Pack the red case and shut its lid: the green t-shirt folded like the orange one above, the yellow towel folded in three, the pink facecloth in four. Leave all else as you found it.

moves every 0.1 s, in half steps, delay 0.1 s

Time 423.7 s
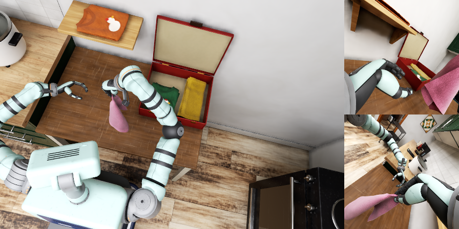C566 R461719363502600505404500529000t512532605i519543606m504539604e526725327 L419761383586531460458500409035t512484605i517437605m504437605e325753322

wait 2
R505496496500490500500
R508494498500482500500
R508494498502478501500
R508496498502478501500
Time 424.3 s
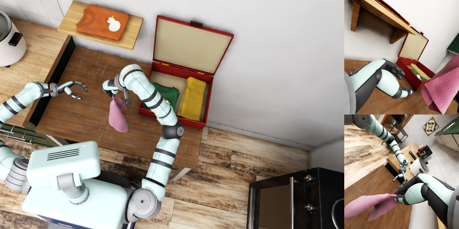C566 R462718363501600504403500523000t512532605i519543606m504539604e526725327 L419761383586532460458500409035t512484605i517437605m504437605e325753322

R508496498500478500500
R508496498500478500500
R508494498500478500500
R510494499500478500500
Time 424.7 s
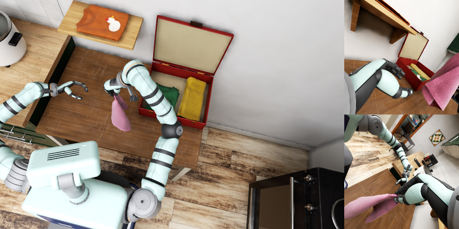C566 R463718363500600505400500504000t512532605i519543606m504539604e524724327 L419761383586532460458500409035t512484605i517437605m504437605e325753322

R508496498500478500500
R508496498500478500500
R508496498500478500500
R508496498500478500500
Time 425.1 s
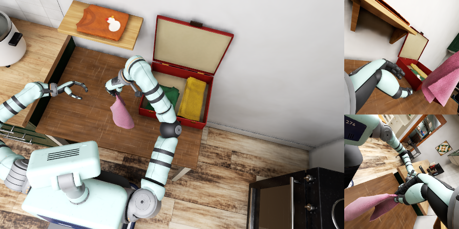C566 R465718364499600505401500487000t512532605i519543606m504539604e523723328 L419761383586532460458500409035t512484605i517437605m504437605e325753322

R508494498500478500500
R508494498502480501500
R507496497502488501500
hold
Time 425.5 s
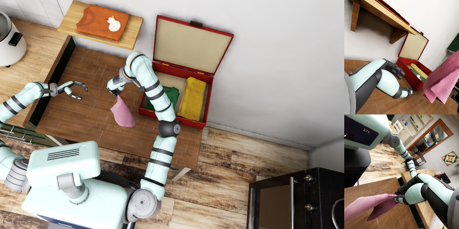C566 R466717364498600505404499472000t512532605i519543606m504539604e522721328 L419761383586531460458500409035t512484605i517437605m504437605e325753322

hold
hold
hold
hold
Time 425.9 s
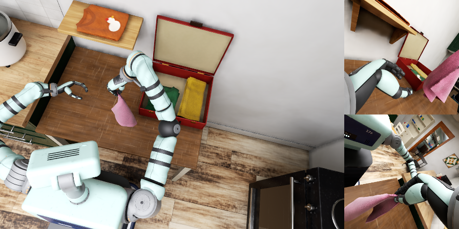C566 R466717364498600505404499471000t512532605i519543606m504539604e522721328 L419761383586532460458500409035t512484605i517437605m504437605e325753322

hold
hold
hold
hold
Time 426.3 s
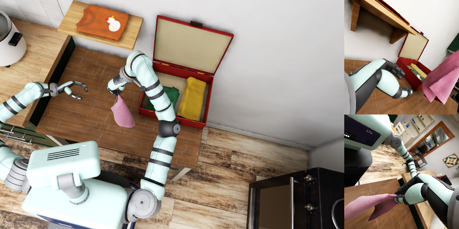C566 R466717364498600505404499471000t512532605i519543606m504539604e522721328 L419761383586531460458500409035t512484605i517437605m504437605e325753322

hold
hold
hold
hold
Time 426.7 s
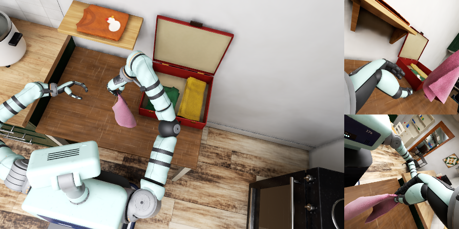C566 R466717364498600505404499471000t512532605i519543606m504539604e522721328 L419761383586531460458500409035t512484605i517437605m504437605e325753322

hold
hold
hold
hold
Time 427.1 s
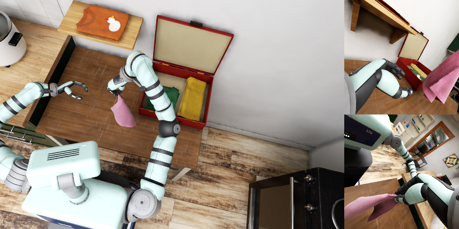C566 R466717364498600505404499471000t512532605i519543606m504539604e522721328 L419761383586531460458500409035t512484605i517437605m504437605e325753322

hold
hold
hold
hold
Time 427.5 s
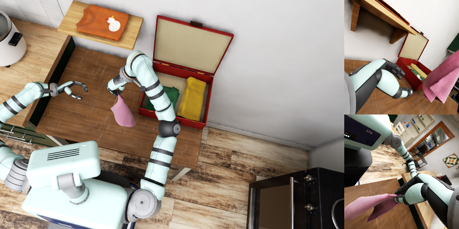C566 R466717364498600505404499471000t512532605i519543606m504539604e522721328 L419761383586531460458500409035t512484605i517437605m504437605e325753322

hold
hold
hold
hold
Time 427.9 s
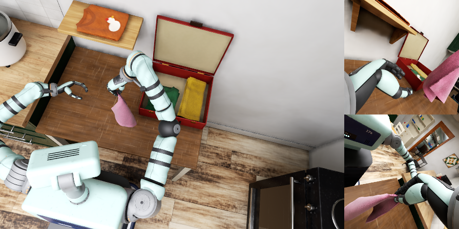C566 R466717364498600505404499471000t512532605i519543606m504539604e522721328 L419761383586532460458500409035t512484605i517437605m504437605e325753322

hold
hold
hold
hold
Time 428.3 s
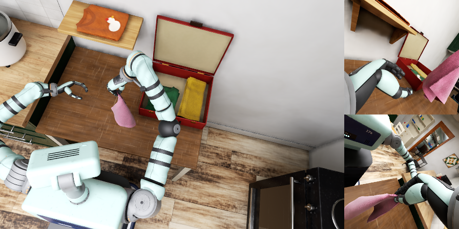C566 R466717364498600505404499471000t512532605i519543606m504539604e522721328 L419761383586531460458500409035t512484605i517437605m504437605e325753322

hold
L515500488498504499500i500501500e508520505
L527504479498506496500t500499500e515536507
L531506477497506493500
L529506476497506493500i500499500
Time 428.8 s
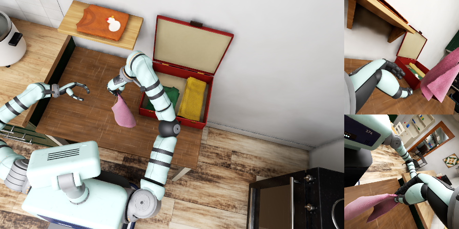C566 R466717364498600505404499471000t512532605i519543606m504539604e522721328 L422762381586530458456500410035t512485605i517437605m504437605e326757323

L529506476496506495500i500501500m500501500
L531506477496508495500i501500500m499500500
L531504477499508494500t500495499i500503500m500501500
L528504478499506494500t500499500i500501500m500501500
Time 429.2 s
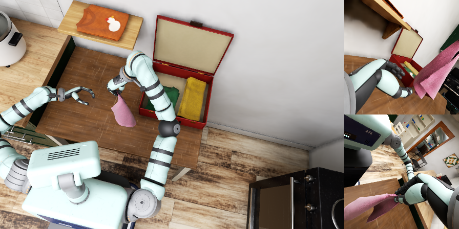C566 R466717364498600505404499471000t512532605i519543606m504539604e522721328 L429764376584524452451500413034t512484605i518438605m503437605e330763324

L519502486
hold
hold
hold
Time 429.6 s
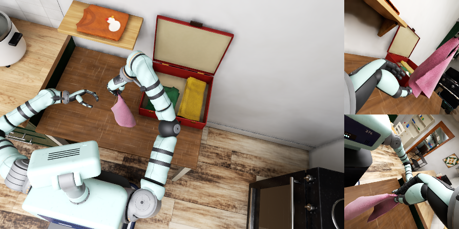C566 R466717364498600505404499471000t512532605i519543606m504539604e522721328 L432765374584522450449500414031t512482604i518439605m504438605e330764325

hold
hold
hold
L511496505501508503500m500501500
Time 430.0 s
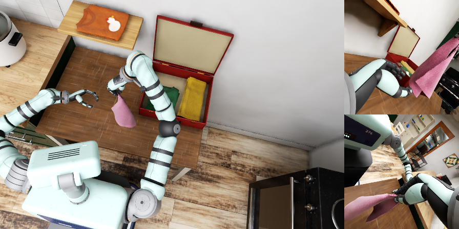C566 R466717364498600505404499471000t512532605i519543606m504539604e522721328 L432765374584522450449500414031t512483605i518439605m504438605e330764325

L520496513502516508500m500499500
L524496515504518509500t501495499i500503500m500501500
L525496513504518509500t500499500i500502500m500501500
L524494511502518508500t501495499i500503500m500502500
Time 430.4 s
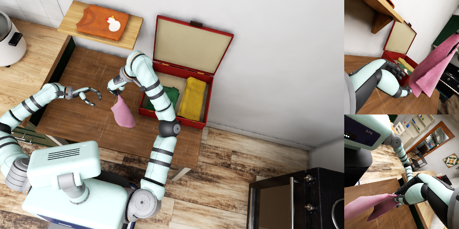C566 R466717364498600505404499471000t512532605i519543606m504539604e522721328 L436765376577527442440499420029t513481604i518440605m504439605e335764331

L525494509502516508500t500501500i500501500
L526494504504516509500t500497500i500502500
L525496502504518509500t500501500i500500501m500501500
L526496500504518509500t500497500i500502500
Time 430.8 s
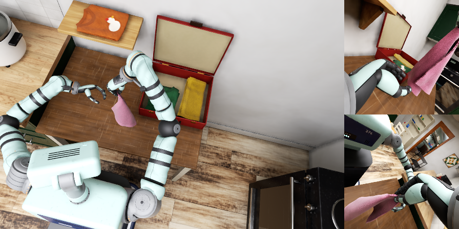C566 R466717364498600505404499471000t512532605i519543606m504539604e522721328 L441765378564533431428495431025t513479604i518442605m504440605e345761340

L527496496505518508500t500501500i501500500m500501500
L526496493503518507500i500500499m500501500
L526496493503518507500t500501500m500501500
L527498491505518508500m500501500
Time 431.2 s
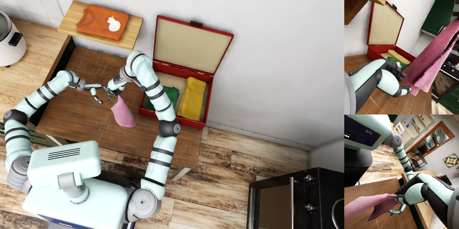C566 R466717364498600505404499471000t512532605i519543606m504539604e522721328 L446765378554537424420493440025t513479604i518442605m504441605e351760345

L528498489505518508500t500499500i500501500m500501500
L529498488504518505500t500495499i500503500m500501500
L527498487504516505500t500499500i500500501
L518498490502510504500t500494499i500503499m500502499
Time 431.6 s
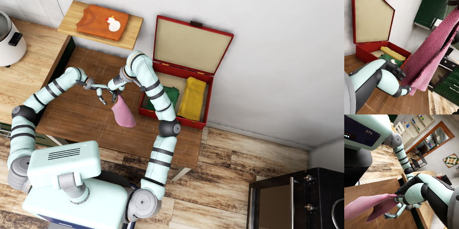C566 R466717364498600505404499471000t512532605i519543606m504539604e522721328 L452766375539542418412490453021t513477604i518444605m504443605e361758350

Lt501487497i500508498m500505499
Lt500502501i500499500m500500501
Li500497501m500499501
L498498496t499511502i500493501m500495501
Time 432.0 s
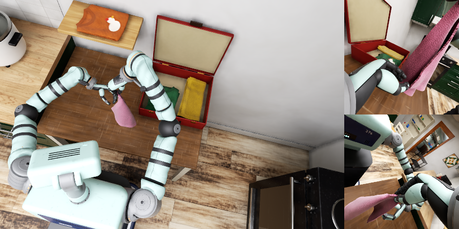C566 R466717364498600505404499471000t512532605i519543606m504539604e522721328 L453766375538543418412490454017t513474604i518445605m504444605e362757351

L496498488502500501500i500495501
L492500479t500503500i500498500m500498500
L493500477t500502500i500498500m500498500
L498500477
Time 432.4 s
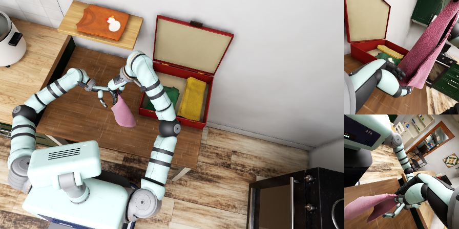C566 R466717364498600505404499471000t512532605i519543606m504539604e522721328 L451766372538544418412490454027t512480604i518441605m504441605e360758350

L507502478500498500500
Ri496476487 L511502479
L518502479
L523504479
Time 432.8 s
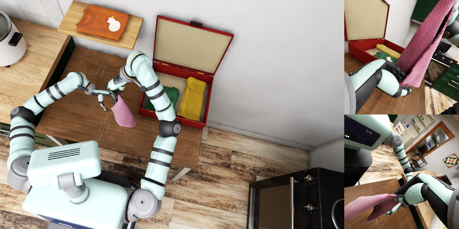C566 R466717364498600505404499471000t512532605i519543606m504539604e522721328 L453767368539544419412490453029t512481604i518440605m504440605e358759349

L516502486
hold
hold
hold
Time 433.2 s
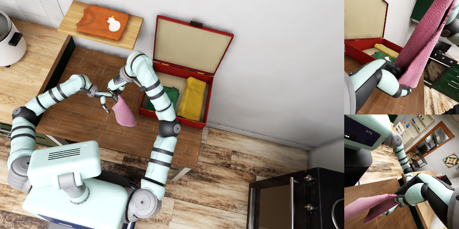C566 R466717364498600505404499471000t512532605i519543606m504539604e522721328 L456768366538543419412490453029t512481604i518440605m504440605e359760349

hold
hold
hold
Lt500497500i500502500m500503500
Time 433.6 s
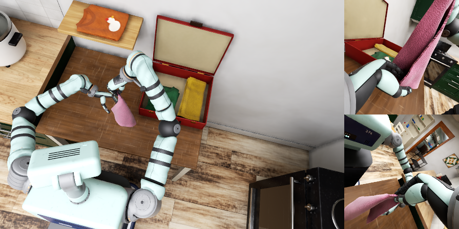C566 R466717364498600505404499471000t512532605i519543606m504539604e522721328 L455768366539543419412490453029t512481604i518440605m504440605e359760349

Lt500495500i500504500m500505500
Li500504500m500505500
Lt500499500i500502500m500502500
Lt501492498i500504499m500503499
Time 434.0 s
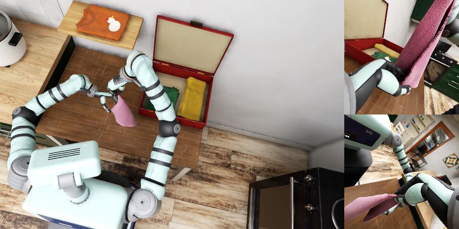C566 R466717364498600505404499471000t512532605i519543606m504539604e522721328 L455768366539543419412490453021t513477604i518443605m504444605e359760349

Lt500499500i500502500m500501500
Lt501495499i500503499m500502499
Lt501487495i500509497m500506498
Lt503475489i499516494m500510496
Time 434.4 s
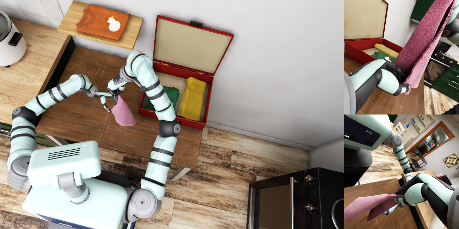C566 R466717364498600505404499471000t512532605i519543606m504539604e522721328 L455768366539543419412490453015t513473604i518446605m504446605e359760349

Lt503476489i499516494
Lm500507498
Lt502482491i500513495
Lt502481491i500514495m500505499
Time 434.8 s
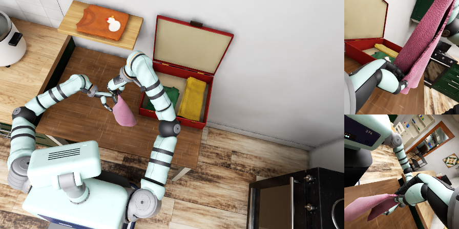C566 R466717364498600505404499471000t512532605i519543606m504539604e522721328 L455768366539543419412490453000t514464601i517451603m503453603e359760349

Li500515494m500505498
Lt502480490i498516494m501506498
Lm501506498
Lt502480489
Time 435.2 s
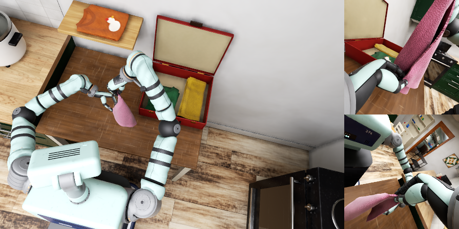C566 R466717364498600505404499471000t512532605i519543606m504539604e522721328 L455768366539543419412490453000t513462601i516452604m504455603e359760349

Li502517493m500506498
Lt504480490
hold
Lt501480489m500506497
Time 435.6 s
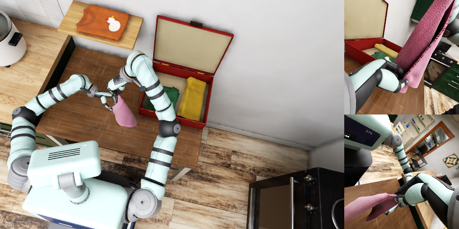C566 R466717364498600505404499471000t512532605i519543606m504539604e522721328 L455768366538543419412490453000t517461601i523456604m504457603e359760349

Lt500479489i493513494m500506497
hold
Lm501505498
Li493514493
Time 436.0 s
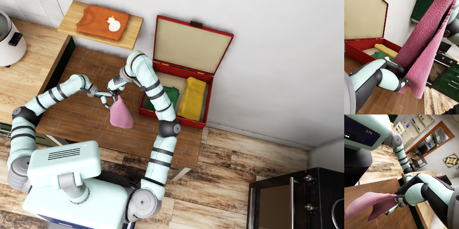C566 R466717364498600505404499471000t512532605i519543606m504539604e522721328 L455768366538543419412490453000t517461602i524456604m503459602e359760349

Lt500479488m501505498
Li494516492
Li500519491
hold
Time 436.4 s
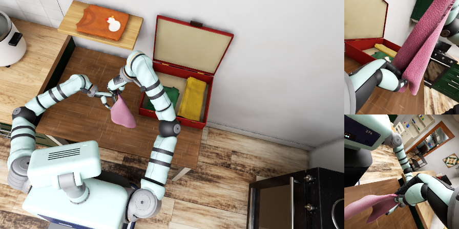C566 R466717364498600505404499471000t512532605i519543606m504539604e522721328 L455768366539543419412490453000t515460601i517453605m504459603e359760349

hold
hold
hold
hold
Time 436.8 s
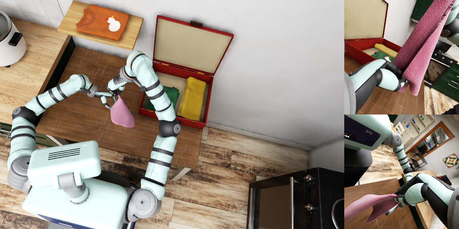C566 R466717364498600505404499471000t512532605i519543606m504539604e522721328 L455768366539543419412490453000t515460601i518454605m504459603e359760349

hold
hold
hold
hold
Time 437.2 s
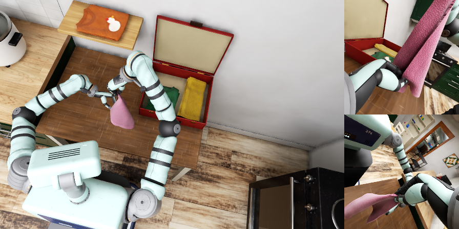C566 R466717364498600505404499471000t512532605i519543606m504539604e522721328 L455768366539543419412490453000t515460601i518454605m504459603e359760349

hold
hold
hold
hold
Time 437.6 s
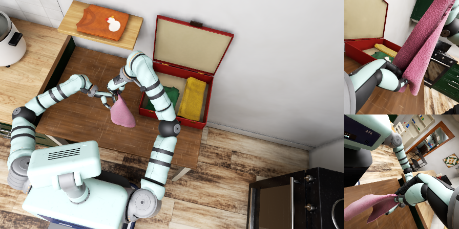C566 R466717364498600505404499471000t512532605i519543606m504539604e522721328 L455768366539543419412490453000t515460601i518454605m504459603e359760349

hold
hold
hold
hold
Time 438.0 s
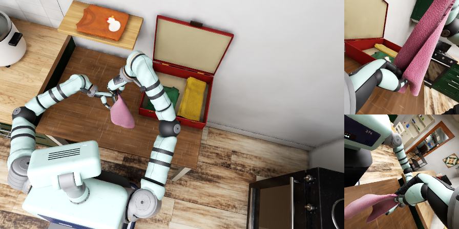C566 R466717364498600505404499471000t512532605i519543606m504539604e522721328 L455768366539543419412490453000t515460601i518454605m504459603e359760349

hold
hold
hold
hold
